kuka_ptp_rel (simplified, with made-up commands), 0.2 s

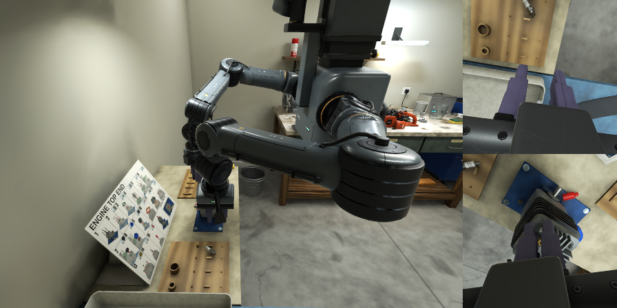R joints 103 -2 -115 77 -67 18 125, 503 35 248, 0 0 -100, 70 -71 0, 9. L joints 110 73 -110 119 -75 15 47, 399 325 303, 0 -26 -97, -100 0 0, 30. Torso joints 721. Base. Camera 354 832 772, 1 -89 -46, -100 -1 0

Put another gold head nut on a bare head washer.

R: PTP_REL {A1 -0.89, A2 -0.37, A3 -0.39, A4 -0.76, A5 0.41, A6 -0.49, A7 -0.26}
R: GRIP(6.4)
